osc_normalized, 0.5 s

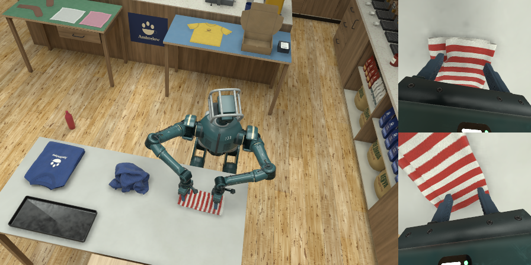R 469 -140 849, 7 6 -100, 94 -33 4, 53. L 465 70 849, 6 6 -100, 98 -17 5, 83. Base. Camera 1462 -1 2618, -66 -7 -75, -18 98 7

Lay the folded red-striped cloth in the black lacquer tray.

[0.016, -0.008, 0.007, 0.128, -0.192, -0.406, 0.04, 0.040, 0.016, -0.001, 0.168, -0.176, -0.403, -0.44, 0.000, 0.000, 0.000]
